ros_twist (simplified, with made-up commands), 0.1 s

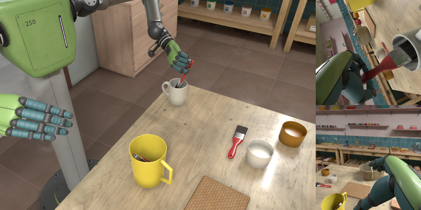R 594 -267 387, 25 70 -67, 90 8 43, 96, tips 15 -12 123, 21 106 124, 4 106 125, -13 107 122, -28 104 102. L 522 366 180, 78 45 -43, -49 87 4, 9, tips 18 -30 107, 18 -63 108, 6 -45 63, -10 -43 56, -22 -42 51. Camera 1036 -440 768, -50 58 -64, 76 65 0

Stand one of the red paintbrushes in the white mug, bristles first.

right_twist: {linear: {x: 0.000, y: 0.000, z: 0.000}, angular: {x: 0.00, y: 0.00, z: 0.00}}
right_gripper: {position: 0.096}
right_thumb: {thumb_x: 0.000, thumb_y: 0.000, thumb_z: 0.000}
right_index: {index_x: 0.000, index_y: 0.000, index_z: 0.000}
right_middle: {middle_x: 0.000, middle_y: 0.000, middle_z: 0.000}
right_ring: {ring_x: 0.000, ring_y: 0.000, ring_z: 0.000}
right_little: {little_x: 0.000, little_y: 0.000, little_z: 0.000}
left_twist: {linear: {x: -0.013, y: -0.007, z: -0.095}, angular: {x: 0.00, y: 0.00, z: 0.00}}
left_gripper: {position: 0.000}
left_thumb: {thumb_x: 0.000, thumb_y: 0.000, thumb_z: 0.000}
left_index: {index_x: 0.000, index_y: 0.000, index_z: 0.000}
left_middle: {middle_x: 0.000, middle_y: 0.000, middle_z: 0.000}
left_ring: {ring_x: 0.000, ring_y: 0.000, ring_z: 0.000}
left_little: {little_x: 0.000, little_y: 0.000, little_z: 0.000}
